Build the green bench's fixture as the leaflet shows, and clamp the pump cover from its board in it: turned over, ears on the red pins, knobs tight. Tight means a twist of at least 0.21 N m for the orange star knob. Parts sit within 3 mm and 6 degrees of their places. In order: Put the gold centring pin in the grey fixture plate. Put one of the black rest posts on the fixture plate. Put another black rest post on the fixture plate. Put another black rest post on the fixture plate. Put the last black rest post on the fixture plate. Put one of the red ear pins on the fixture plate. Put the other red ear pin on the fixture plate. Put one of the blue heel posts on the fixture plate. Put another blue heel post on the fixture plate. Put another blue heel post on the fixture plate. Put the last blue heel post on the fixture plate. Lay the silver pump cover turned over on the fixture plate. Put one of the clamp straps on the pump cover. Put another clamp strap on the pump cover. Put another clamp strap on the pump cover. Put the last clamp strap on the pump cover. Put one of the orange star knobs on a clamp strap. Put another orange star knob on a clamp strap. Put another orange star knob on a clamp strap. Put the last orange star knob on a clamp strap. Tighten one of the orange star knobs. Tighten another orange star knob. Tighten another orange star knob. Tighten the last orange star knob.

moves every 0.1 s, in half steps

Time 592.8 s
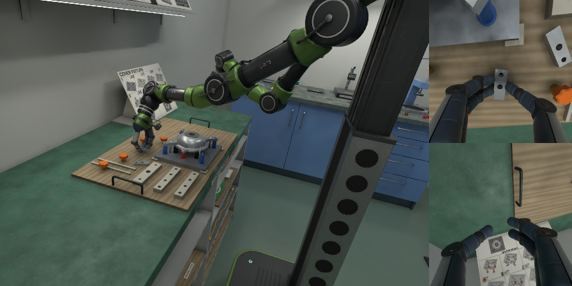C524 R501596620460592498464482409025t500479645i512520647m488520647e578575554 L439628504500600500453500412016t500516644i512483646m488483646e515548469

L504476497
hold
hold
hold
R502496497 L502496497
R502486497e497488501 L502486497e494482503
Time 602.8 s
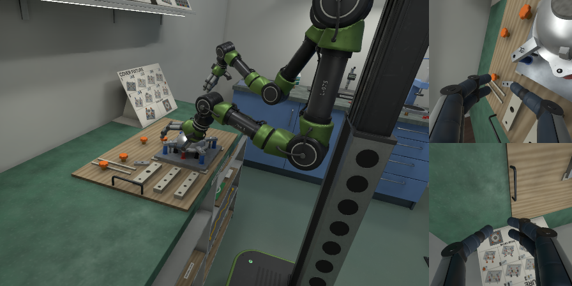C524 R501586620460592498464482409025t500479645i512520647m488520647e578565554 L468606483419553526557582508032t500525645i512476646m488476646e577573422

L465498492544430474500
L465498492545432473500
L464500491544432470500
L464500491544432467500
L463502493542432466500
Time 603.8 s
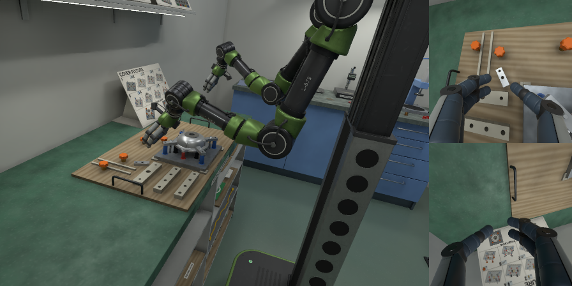C524 R501586620460592498464482409025t500479645i512520647m488520647e578565554 L452608480449586494526522594032t500525645i512476646m488476646e556571432

L464518491534438451500
L465524489531440449500
L467532489526444446500
L471538491520450447500
L481542494512464454500
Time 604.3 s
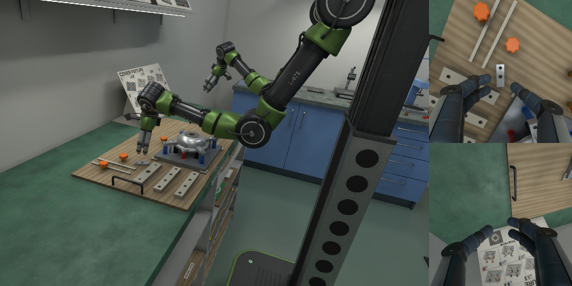C524 R501586620460592498464482409025t500479645i512520647m488520647e578565554 L446615478488599499487499599032t500525645i512476646m488476646e539566435

L489540496505478466500
L497526498501490482500
L499512497499496493500
hold
hold
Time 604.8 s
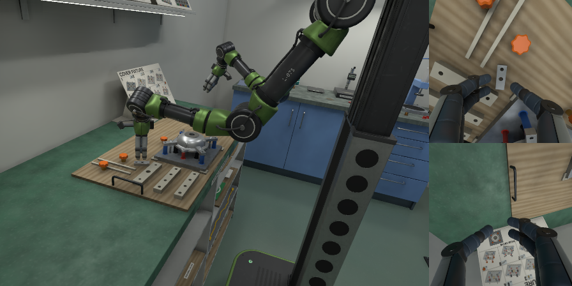C524 R501586620460592498464482409025t500479645i512520647m488520647e578565554 L445620478500600500480500598032t500525645i512476646m488476646e532562436

hold
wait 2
L503518499
L503536499t500497500i500504500m500504500
L503550502t500490500i500505500
L502548501m500504500
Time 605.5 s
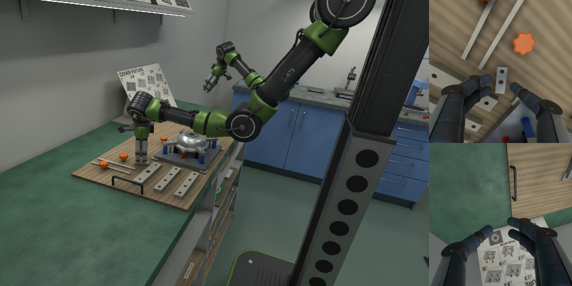C524 R501586620460592498464482409025t500479645i512520647m488520647e578565554 L445624478500600500481500598029t500524645i512478646m488478646e532562437

L502534501t500496500i500505500m500504500
L503516499t500497500i500505500m500504500
Lt500501500m500504500
Li500501500m500499500
Lt500497499i500502499m500501499
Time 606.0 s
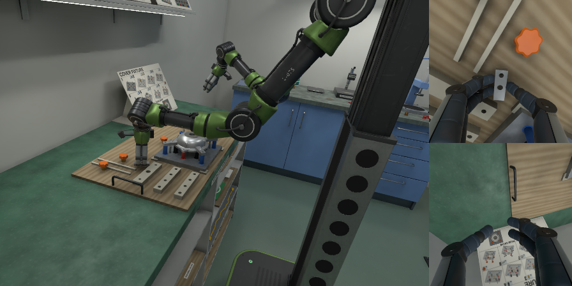C524 R501586619460592498464482409025t500479645i512520647m488520647e578565554 L445629478500600500481500598019t500518645i512482647m488482646e531562437

L503498499t500493498i500504499m500503499
L503480499t500491497i500506498m500506498
L503452499501502498500t500493497
L502412501t500493498i500507498m500507498
L506382506500506500500t500494498
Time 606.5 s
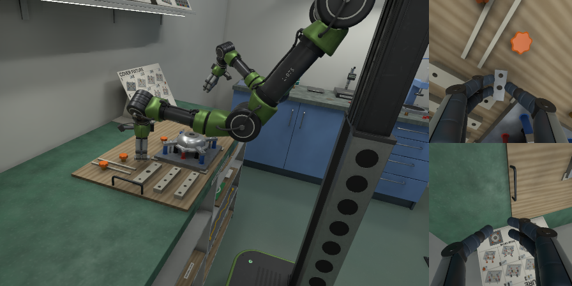C524 R501586620460592498464482409025t500479645i512520647m488520647e578565554 L445620478500600500481500598016t500516644i512483646m488483646e532562437

L524378534500524500500
L546392569500548500500
L565426601500570500500
L573458619500582500500
L578482626501586498500
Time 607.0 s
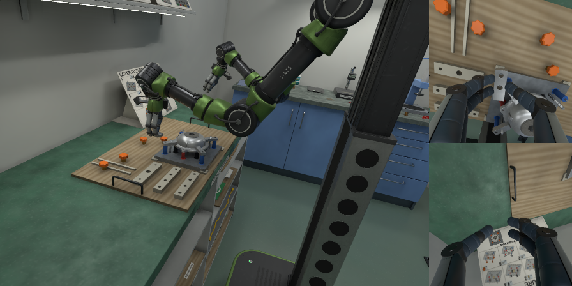C524 R501586620460592498464482409025t500479645i512520647m488520647e578565554 L454603493499600500516500599016t500516645i512483646m488483646e531561442

L579492629501588498500
L580496627501586498500
L579500624501586498500
L576508618501582498500
L569514607500574500500
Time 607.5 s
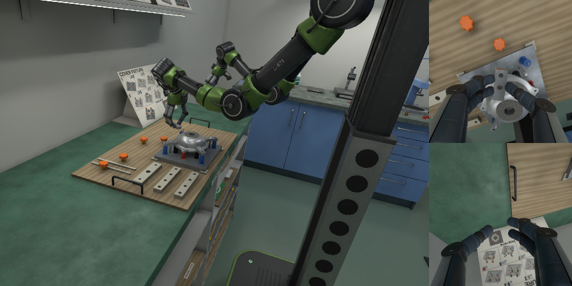C524 R501586620460592498464482409025t500479645i512520647m488520647e578565554 L472603523500600500576500565016t500516645i512483646m488483646e528555457

L554526580500556500500
L537530553500538500500
L520524525501520498500
hold
hold
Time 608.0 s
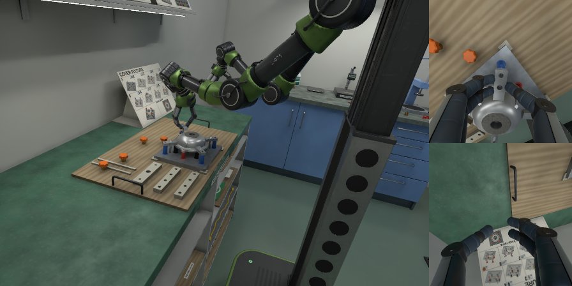C524 R501586620460592498464482409025t500479645i512520647m488520647e578565554 L478608532500600500589500546016t500516645i512483646m488483646e527549466

hold
hold
hold
hold
L502500497
L502500497498498503500
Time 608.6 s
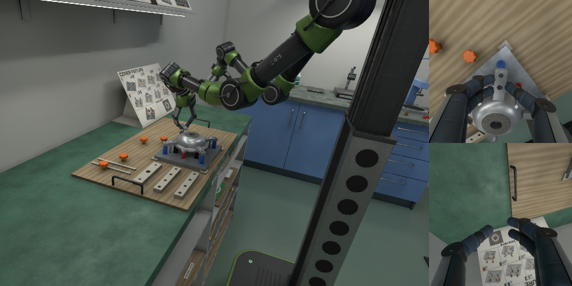C524 R501586620460592498464482409025t500479645i512520647m488520647e578565554 L478608532500600500589500546016t500516645i512483646m488483646e527549466

L502504497
L504506497
L504508497
L504510497
L502510497
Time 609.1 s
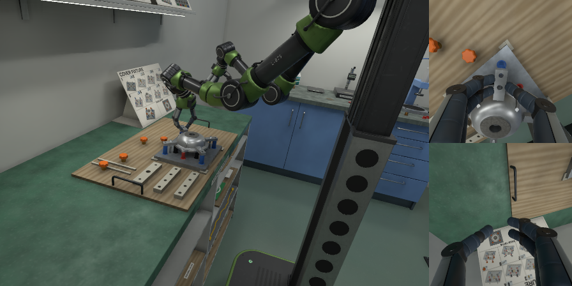C524 R501586620460592498464482409025t500479645i512520647m488520647e578565554 L478610532499600499588502547016t500516645i512483646m488483646e528550466

L502510497
L501510498
L501510498
L501510498
L502510497
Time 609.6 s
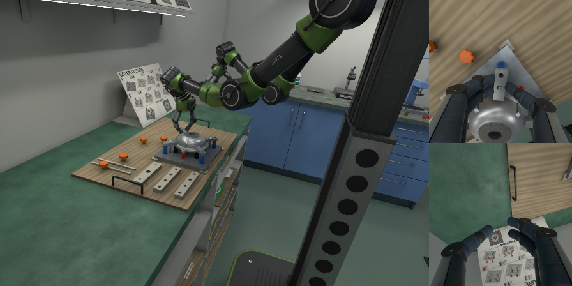C524 R501586620460592498464482409025t500479645i512520647m488520647e578565554 L478613532499600499588502547016t500516645i512483646m488483646e528550466

L502510497
L502510497
L501508498
hold
hold
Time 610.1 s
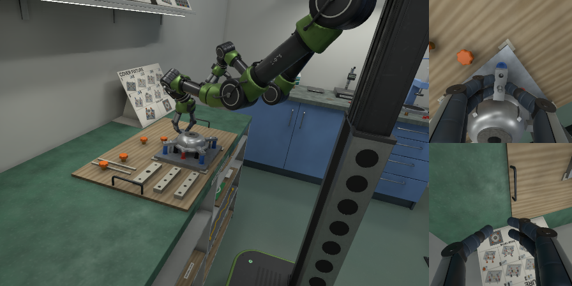C524 R501586620460592498464482409025t500479645i512520647m488520647e578565554 L478615532499600499588502547016t500516645i512483646m488483646e527549466

L502500497
hold
hold
Lt500497499i500503499m500503499
Lt500499500i500501500m500500501
Lt500502500i500498500m500498500
Lt500503500i500497500m500497500
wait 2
Lt500502500
hold
L501486498
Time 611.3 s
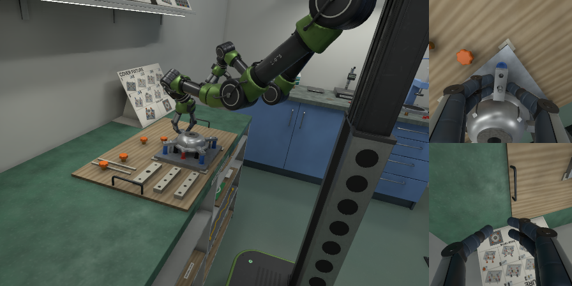C524 R501586620460592498464482409025t500479645i512520647m488520647e578565554 L478615532499600499588502547023t500520645i512480647m488480646e527549466

L502466497
L492452486500488500500t500501500
L471450466500466500500t500501501
L448460446500442500500t500509500i500491500m500491500
L432474430500426500500
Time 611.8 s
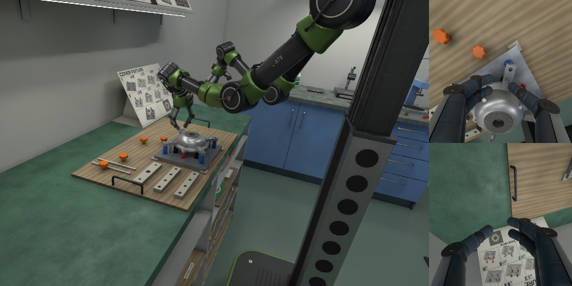C524 R501586620460592498464482409025t500479645i512520647m488520647e578565554 L474607528499600499580502561027t500523645i512479647m488479646e528552463

L427486422500418500500t500508500
L425494421502416501500
L425496421502416501500
L427498422502416501500
L425498421501416503500
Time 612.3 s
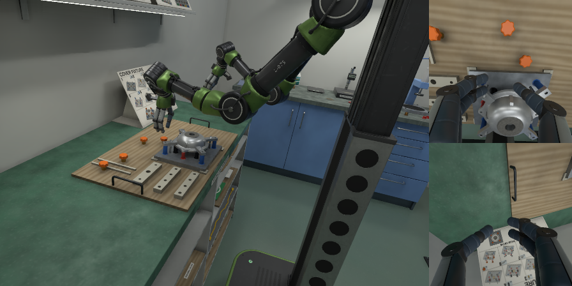C524 R501586620460592498464482409025t500479645i512520647m488520647e578565554 L459606514500600499535501594042t500530645i512471647m488471646e527556452

L425500421501416503500
L425498421501416503500
L425498421502416501500
L427502422502416501500
L425508421499416502500
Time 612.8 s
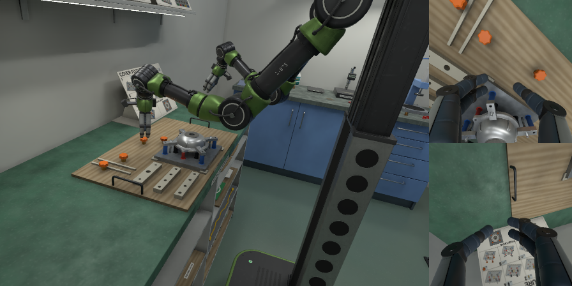C524 R501586620460592498464482409025t500479645i512520647m488520647e578565554 L441606496501600500467500594042t500530645i512471647m488471646e526558445

L426520424499418502500
L430534429499422502500
L444548441501436503500
L463554459499456502500
L482546479499478502500
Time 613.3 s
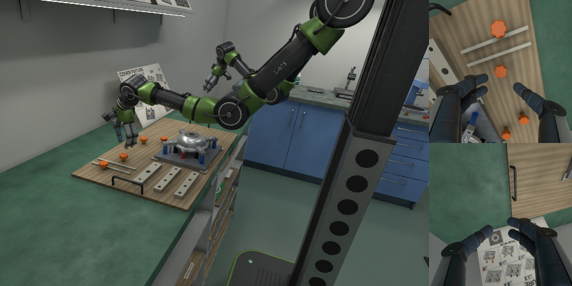C524 R501586620460592498464482409025t500479645i512520647m488520647e578565554 L427613482501600500424500565042t500530645i512471647m488471646e522556442

L496528491
hold
hold
hold
hold
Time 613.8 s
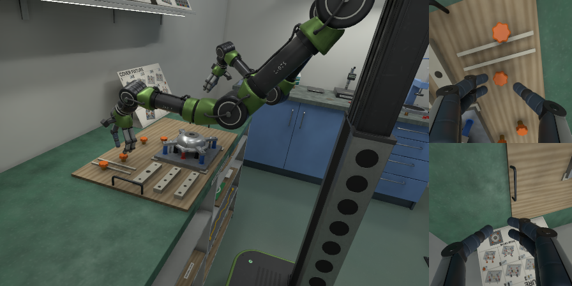C524 R501586620460592498464482409025t500479645i512520647m488520647e578565554 L426617481500600500421500562042t500530645i512471647m488471646e522556442

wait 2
L502516501
L503534504502498501500
L503546504
L503544504t500496500i500504500m500504500
L502528501t500488500i500511500m500512500
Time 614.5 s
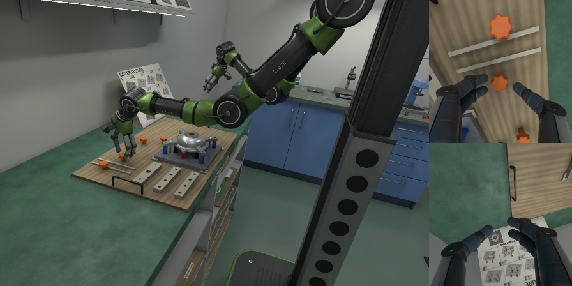C524 R501586620460592498464482409025t500479645i512520647m488520647e578565554 L426624481500600500421500561041t500530645i512471647m488471646e521555442

Lt500495499i500504499m500504499
Lt500498500i500502500m500502500
Lt500500501i500501500m500505500
Lt500490498i500508499m500507499
Lt500481493i500514496m500514496
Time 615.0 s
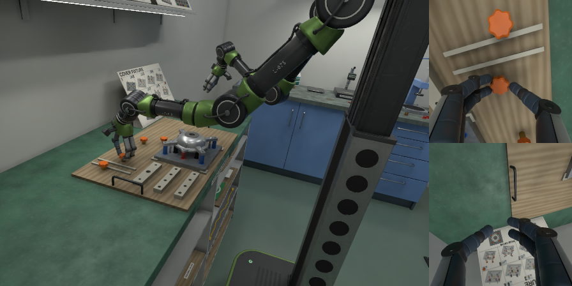C524 R501586620460592498464482409025t500479645i512520647m488520647e578565554 L426626482500600500421500561029t500524646i512477647m488478646e521555442

L501500498t500480492i500515495m500514495
Li500515495m500514495
Lt500482493i500517494m500516494
Li500518494
Lt500481493
L503494499
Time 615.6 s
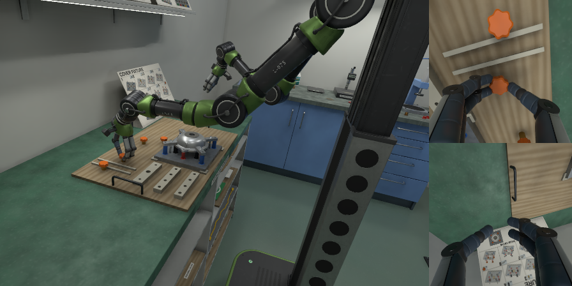C524 R501586620460592498464482409025t500479645i512520647m488520647e578565554 L426626482500600500421500561023t500520644i512479646m488480646e521555442

L503476499t500480492m500517494
L504450500i500519493
L512416502
L529394509500504500500m500518494
L567402528500508500500
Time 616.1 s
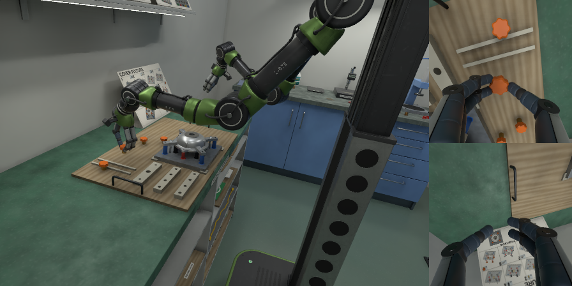C524 R501586620460592498464482409025t500479645i512520647m488520647e578565554 L427617482499600500421499561023t500520644i512479646m488480646e524557442

L604428547498512499500
L633462558498514499500
L641482563498516499500
L638494561501516498500
L626500557501516498500
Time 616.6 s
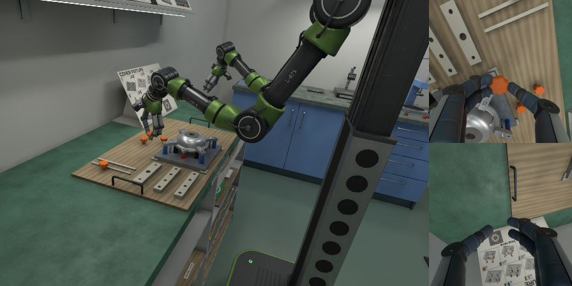C524 R501586620460592498464482409025t500479645i512520647m488520647e578565554 L453604494499600500428499569023t500520644i512479646m488481646e541566442

L603502546501512498500
L577502534499510497500
L545500518
L521500507
hold
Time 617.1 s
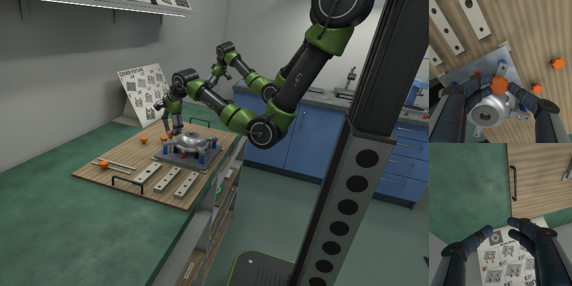C524 R501586620460592498464482409025t500479645i512520647m488520647e578565554 L468605501500600500433500574023t500520644i512479646m488481646e550568441

hold
hold
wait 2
L502500497
L502502497498500499500
L504504497497500498500
